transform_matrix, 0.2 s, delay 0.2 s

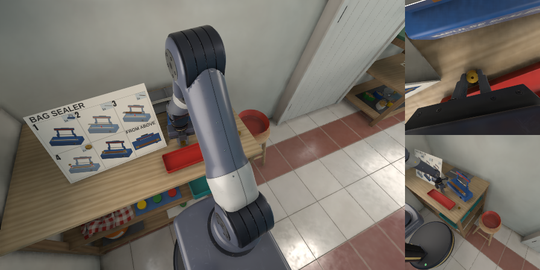R 473 40 20, 1 0 -100, -12 -99 0, 25. Base. Head -22 54. Camera 9 127 724, 54 -22 -81, -37 -93 0
matrix: 0.992 -0.123 0.005 0.473 -0.123 -0.992 -0.001 0.040 0.005 0.000 -1.000 0.020; gripper: 0.025
base: 0.000 0.000 0.000
head: -0.379 0.949

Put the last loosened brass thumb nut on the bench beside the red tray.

matrix: 0.992 -0.123 0.008 0.473 -0.123 -0.992 0.000 0.041 0.008 0.000 -1.000 0.013; gripper: 0.000
